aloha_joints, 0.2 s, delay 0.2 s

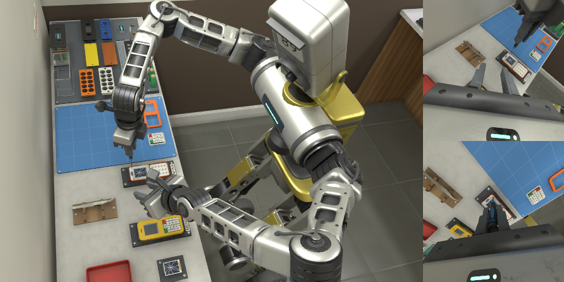R joints 105 30 -106 94 -77 81 -86, 462 -116 112, -1 0 -100, -54 -84 0, 16. L joints 121 41 -132 118 -93 12 -163, 461 42 139, 37 -67 -64, -88 -48 0, 34. Torso joints 349. Base. Camera 572 534 1006, -30 -54 -78, -93 34 12
[2.104, 0.712, -2.310, 2.053, -1.617, 0.213, -2.843, 0.31, 1.830, 0.530, -1.851, 1.646, -1.350, 1.415, -1.504, 0.14, 0.349, 0.000, 0.000, 0.000]

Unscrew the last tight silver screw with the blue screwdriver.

[2.105, 0.713, -2.309, 2.053, -1.612, 0.214, -2.847, 0.31, 1.885, 0.510, -1.924, 1.641, -1.302, 1.366, -0.572, 0.00, 0.349, 0.000, 0.000, 0.000]
